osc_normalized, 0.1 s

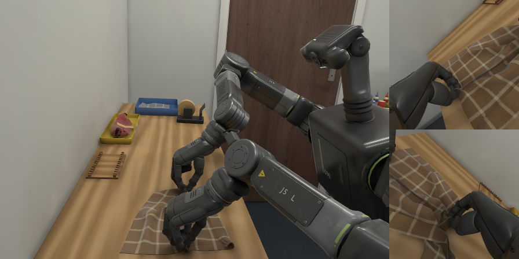R 528 -14 822, 2 3 -100, 100 6 2, 0, tips 17 42 123, 23 53 125, 6 50 123, -10 43 56, -22 42 51. L 541 197 817, 2 -4 -100, -99 12 -2, 0, tips 15 -41 123, 22 -53 125, 8 -51 124, -10 -43 56, -22 -42 51. Base. Camera 578 722 1231, -8 -95 -32, -100 7 6

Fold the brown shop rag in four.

[0.029, -0.031, 0.010, 0.004, 0.002, 0.054, 1.00, 0.001, 0.008, -0.005, -0.002, -0.008, -0.003, 0.000, 0.000, 0.000, 0.000, 0.000, 0.000, 0.000, 0.000, 0.000, 0.000, 0.000, 0.000, 0.000, 0.000, 0.000, 1.00, 0.000, 0.000, 0.000, 0.000, 0.000, 0.000, 0.000, 0.000, 0.000, 0.000, 0.000, 0.000, 0.000, 0.000, 0.000, 0.000, 0.000, 0.000]
